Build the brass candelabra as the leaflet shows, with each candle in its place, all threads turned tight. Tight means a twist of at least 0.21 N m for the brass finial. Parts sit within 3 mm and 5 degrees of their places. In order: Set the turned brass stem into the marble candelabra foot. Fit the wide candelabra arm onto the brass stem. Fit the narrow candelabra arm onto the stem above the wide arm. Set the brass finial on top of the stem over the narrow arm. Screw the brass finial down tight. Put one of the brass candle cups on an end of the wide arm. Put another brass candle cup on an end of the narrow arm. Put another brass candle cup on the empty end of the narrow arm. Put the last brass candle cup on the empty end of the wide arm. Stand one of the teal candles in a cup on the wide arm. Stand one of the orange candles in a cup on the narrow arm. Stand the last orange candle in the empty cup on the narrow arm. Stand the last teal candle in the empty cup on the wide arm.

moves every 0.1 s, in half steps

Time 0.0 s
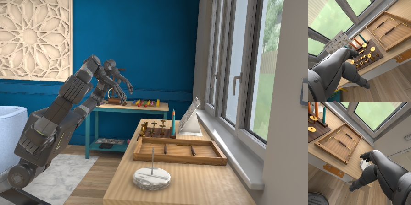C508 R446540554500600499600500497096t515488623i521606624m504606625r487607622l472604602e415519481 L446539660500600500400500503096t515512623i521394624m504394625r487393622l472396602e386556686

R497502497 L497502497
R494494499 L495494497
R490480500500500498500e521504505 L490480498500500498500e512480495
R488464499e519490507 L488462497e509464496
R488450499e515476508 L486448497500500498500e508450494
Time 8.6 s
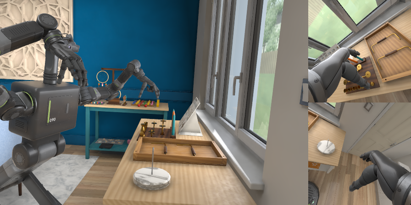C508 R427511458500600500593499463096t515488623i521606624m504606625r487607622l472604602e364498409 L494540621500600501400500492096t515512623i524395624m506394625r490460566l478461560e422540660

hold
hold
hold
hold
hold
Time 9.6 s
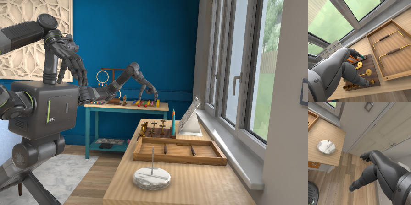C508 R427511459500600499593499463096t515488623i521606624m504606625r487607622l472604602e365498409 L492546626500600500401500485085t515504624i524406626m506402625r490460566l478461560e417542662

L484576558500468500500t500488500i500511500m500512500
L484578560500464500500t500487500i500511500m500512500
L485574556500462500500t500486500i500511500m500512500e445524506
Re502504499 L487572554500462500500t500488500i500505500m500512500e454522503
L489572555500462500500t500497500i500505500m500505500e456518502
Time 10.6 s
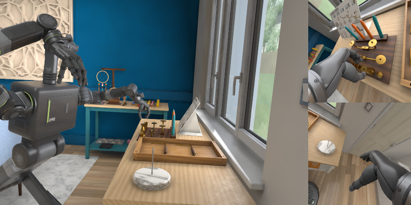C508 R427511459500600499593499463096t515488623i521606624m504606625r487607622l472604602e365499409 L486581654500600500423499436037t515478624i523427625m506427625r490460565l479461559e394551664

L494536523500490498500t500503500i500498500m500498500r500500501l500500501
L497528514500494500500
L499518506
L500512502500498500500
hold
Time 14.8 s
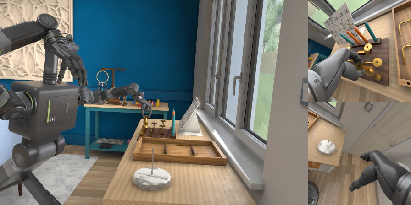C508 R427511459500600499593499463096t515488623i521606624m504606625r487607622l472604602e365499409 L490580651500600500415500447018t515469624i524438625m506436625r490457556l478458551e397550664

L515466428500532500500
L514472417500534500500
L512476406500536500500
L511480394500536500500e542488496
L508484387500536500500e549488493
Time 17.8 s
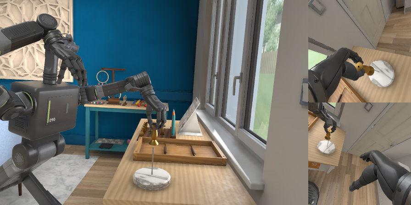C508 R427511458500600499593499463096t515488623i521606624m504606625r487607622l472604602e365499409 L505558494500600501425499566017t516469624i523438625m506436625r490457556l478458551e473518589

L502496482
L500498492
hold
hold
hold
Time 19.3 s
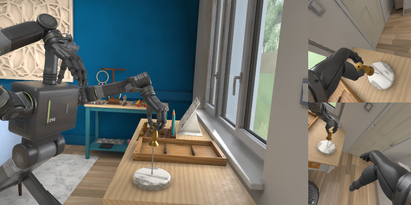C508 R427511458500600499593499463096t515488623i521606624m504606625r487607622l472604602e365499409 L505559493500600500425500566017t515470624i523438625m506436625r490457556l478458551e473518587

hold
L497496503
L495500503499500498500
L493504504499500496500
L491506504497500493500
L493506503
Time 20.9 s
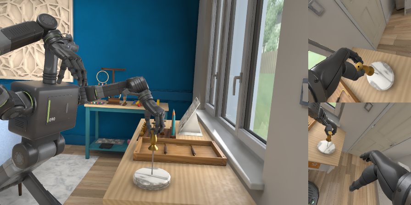C508 R427511458500600499593499463096t515488623i521606624m504606625r487607622l472604602e365498409 L504563493503600499425503566017t515470624i523438625m506436625r490457556l478458551e474520589

L500542502
L499572504
L499586504
L497594503e507542497
L498586501e505536495
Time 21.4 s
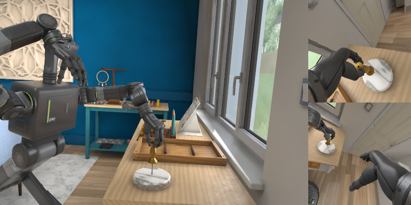C508 R427511458500600499593499463096t515488623i521606624m504606625r487607622l472604602e365498409 L504581493503600499425503566017t515469624i523438625m506436625r490457556l478458551e475528589

L498568501
L500548502
L500526502
L500514502
hold
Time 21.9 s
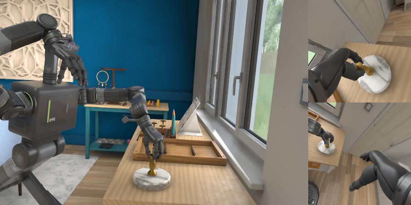C508 R427511458500600499593499463096t515488623i521606624m504606625r487607622l472604602e365498409 L504593493503600499425503566017t515469624i523438625m506436625r490457556l478458551e476534589

L498500501t499492498m500507497
hold
hold
hold
L500496502t499493498i500500501
Lt499503501i500489503m500499500r500501502l501501501
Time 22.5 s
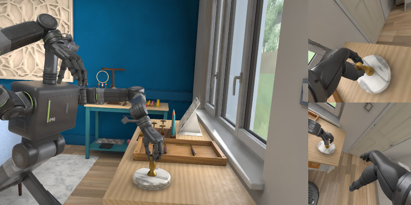C508 R427511458500600499593499463096t515488623i521606624m504606625r487607622l472604602e365498409 L504594493503600499425503566017t515470624i523438626m506436625r490457556l478458551e476534589

Lt499518503i501474503m500489502r500507523l503506512
Lt499532501i499464500m499474502r498485557l502502538
Lt501536499i497469497m498467502r497450563l497472555
Li497481496m498468498r497431541l489436540
Lt501514497i498491498r499447511l491441517
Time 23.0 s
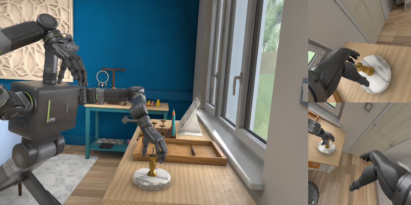C508 R427511458500600499593499463096t515488623i521606624m504606625r487607622l472604602e365498409 L504593493503600499425503566092t515507625i521398625m504403627r487418623l475436608e476534589

Ll496464496
Lr500492498l500486494
L497490503
L498472501
L500456502l500497498
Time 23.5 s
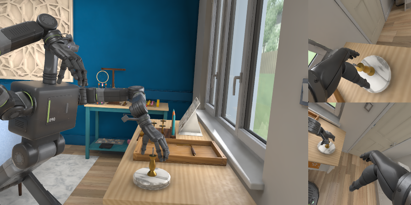C508 R427511458500600499593499463096t515488623i521606624m504606625r487607622l472604602e365498409 L504590493503600499425503566096t515512623i521395625m504393625r487393621l472396603e476534589

L500450502
L500450502
L498448501e497468497
L500450508t500495501i500506501m500506500r500507500l500505503
L504452519500498500500t500490501i500511501m500512500r500512500l500509504
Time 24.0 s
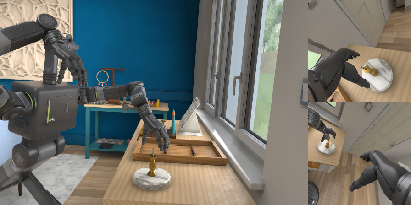C508 R427511458500600499593499463096t515488623i521606624m504606625r487607622l472604602e365499409 L504580493503600499425503566096t515511623i521397625m504395625r487394621l472399604e475527590

L506458543498494501500t500488501i500511500m500513500r500513500l500511505
L509462568496490501500t500487500m500513500r500513500l500511503
L506472594496488501500t500488500i500507499m500512500r500513500l500512501
R499498504 L505478610496488501500t500488500i500511500m500512500r500513500l500511500
L500482619495486503500t500487500i500512500m500512500r500512500l500509499e466498609
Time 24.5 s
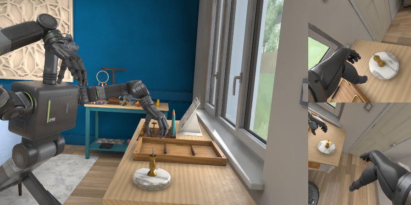C508 R427511458500600499593499463096t515488623i521606624m504606625r487607622l472604602e365499409 L506572511503600496420505560063t515492624i521413625m504415625r487416621l473420610e472525606

L496488622495486503500t500489500i500512500m500511500r500510500l500503500
L492494621495488503500t500499500i500501500m500501500r500503500l500499500
L490498621495488503500t500495500i500503500m500501500r500503500l500501500
L490500619498488501500t500498500i500504500m500503500
L491502617498488501500t500496500
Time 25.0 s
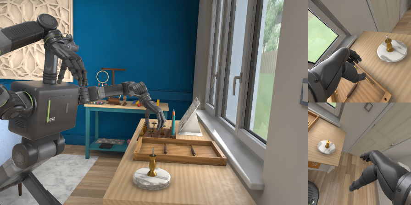C508 R427511458500600499593499463096t515488623i521606624m504606625r487607622l472604602e365498409 L504571544502600491413506550042t515481624i520425625m504425625r487425621l473424609e458529633

L489504617498490501500t500498500i500502500m500501500
L488506619497490503500t500492499i500503500m500501500
L488508619497490503500t500498500i500501500
L490512619496488501500t500501500
L491514617496490501500
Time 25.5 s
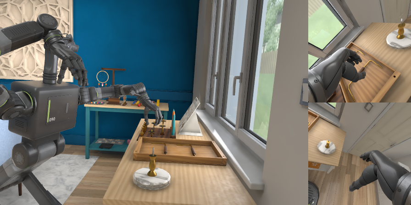C508 R427511458500600499593499463096t515488623i521606624m504606625r487607622l472604602e365498409 L501573573502599488409506541036t515478624i520427625m504427625r487426621l473424609e437536653

L493514617498490501500
L493514616498490501500e413526539
L493518616498490501500e414528533
L495520616498490501500e420528526
L498520615498490501500e427524520
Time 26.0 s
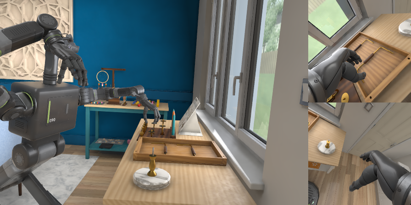C508 R427511459500600499593499463096t515488623i521606624m504606625r487607622l472604602e365499409 L499578602502599485406506533038t515480624i520427625m504427625r487426621l473424609e415543662

L498522615498490501500e433520515
L498526615498490501500e442518509
L500528613498490501500e452514505
L502530613498492501500e462514503
L504530612498492501500e473512502
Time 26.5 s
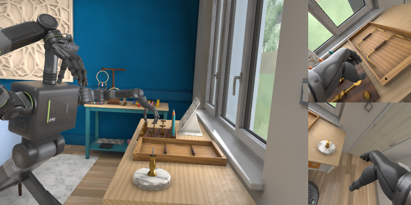C508 R427511459500600499593499463096t515488623i521606624m504606625r487607622l472604602e365499409 L499584628502598483404506526038t515480624i520427625m504427625r487426621l473424609e401547664

L506532612498492501500e483510502
L509534609498490501500e493506503
L509536609498490501500e505504497
L512538606498492501500e513504497
L513538600498494500500e521504497
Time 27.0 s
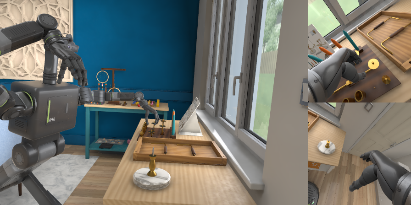C508 R427511459501600499593499463096t515488623i521606624m504606625r487607622l472604602e365499409 L501595659502598479402505518038t515480624i520427625m504427625r487426621l473424609e400549664

L515536586500494500500e528502496
L514534573500494500500e532506495
L512530554e530504495
L510522537500496500500
L507516524
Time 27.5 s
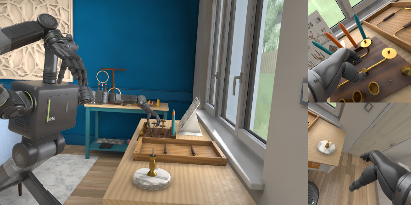C508 R427511459501600499593499463096t515488623i521606624m504606625r487607622l472604602e364498409 L504602674502598478401505514038t515480624i520427625m504427625r487426621l473424609e407550663

L505514514
L503508507
hold
L500498498
hold
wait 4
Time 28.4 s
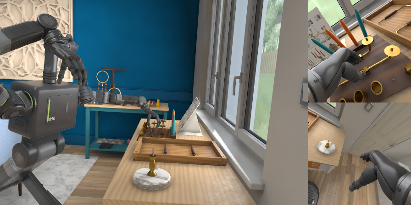C508 R427511459500600499593499463096t515488623i521606624m504606625r487607622l472604602e365498409 L504604676502598479401505514038t515480624i520427625m504427625r487426621l473424609e409550663

L499498494
hold
hold
hold
L500510498
L499522496
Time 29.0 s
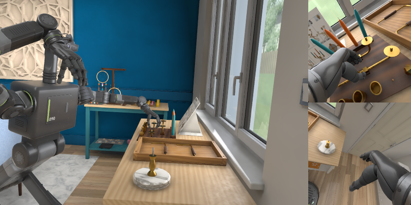C508 R427511459500600499593499463096t515488623i521606624m504606625r487607622l472604602e365498409 L504605675502598479401505514038t515480624i520427625m504427625r487426621l473424609e409550663

L499532496
L497532495t500498500i501503500m500502500r500502500l500503500
L499528498t500492500i501509500m500508500r500508500l500509500
L499518498t500488500i500512500m500511500r500512500l500512500
L498508500t500489500i500512500m500512500r500512500l500512500
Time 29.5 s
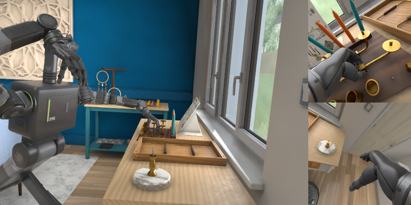C508 R427511459500600499593499463096t515488623i521606624m504606625r487607622l472604602e365498409 L504613675502598479401505514024t515473624i521435626m504433625r487433621l472432609e410551663

Lt500491500i500506500m500505500r500507500l500505500
Lt500502500i500501500m500505500r500505500l500504500
Lt500493498i499505498m500503499r500506500l500505500
Lt502480492i499513495m500506497r501503499
Lt503467486i499519493m501509496r501505498
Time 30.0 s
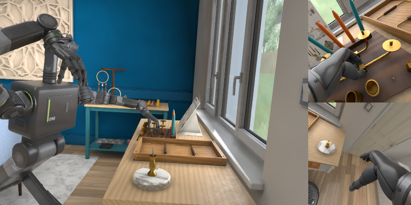C508 R427511459500600499593499463096t515488623i521606624m504606625r487607622l472604602e365498409 L504613675503598479401506514016t515470625i521441625m504438626r487440622l472442609e410551663

Lt504463483i499519492m501510495r501506498
Lr501506498
L499500498
hold
hold
L499482498
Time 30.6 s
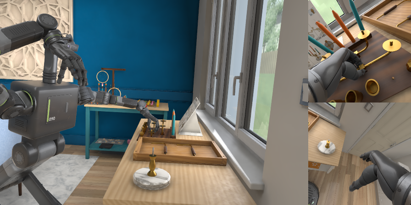C508 R427511459500600499593499463096t515488623i521606624m504606625r487607622l472604602e365498409 L504613675503598479401506514015t516469624i520441625m504437626r488440622l472443609e409551663

L498464491
L494444472
L489434450t503468485i500523490m500506497r500505498l501501500
L486430429502502499500
L488428413
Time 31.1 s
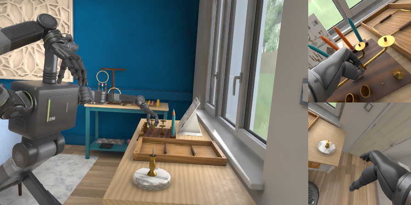C508 R427511459501600499593499463096t515488623i521606624m504606625r487607622l472604602e364498409 L502600665503598480401506514012t516467624i516439625m504441624r488444621l473444609e403549664

L487434400500502498500e466496506
L488440396500502498500e475500502
L488446394500502498500i504524490m500506498r500501500
L491448391500502498500
L491456389500502498500
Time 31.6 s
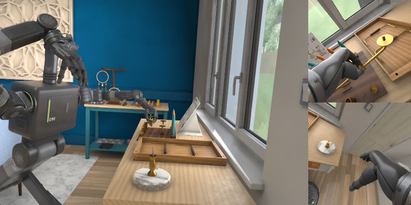C508 R427511459500600499593499463096t515488623i521606624m504606625r487607622l472604602e365498409 L500588641504598480401507516012t516467624i516439625m504441624r488444621l473444609e397547665

L494460388502502499500
L496462386502502499500e529492499
L497466384500502498500e538494497
L497468382500502498500t502468485i504525489m501505498e548494495
L497470384500502498500
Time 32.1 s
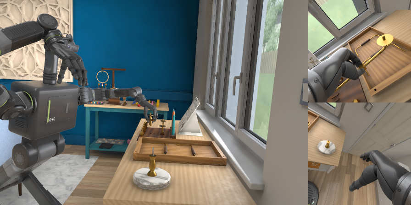C508 R427511459500600499593499463096t515488623i521606624m504606625r487607622l472604602e365499409 L499579610506598482402509518012t516467624i518439626m504441624r488443621l473444609e405545664

L499474385
L499478383500502498500t501468485i501524490r500503499
L500480381503502497500
L501480383
L501482381500502498500i504525489r501504499
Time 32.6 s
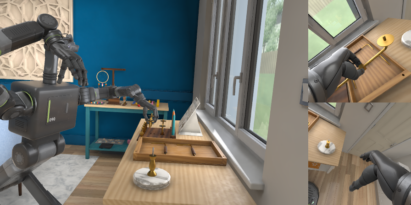C508 R427511459500600499593499463096t515488623i521606624m504606625r487607622l472604602e365498409 L500574582507598483402510519012t515467624i516440625m504441625r487443622l473444609e424540660

L501484383500502498500
L501484381
L501486381502502499500i499522490m500504498r500506498e601468429
L503488384503502497500i498521491m500502499r500509496
L503488384
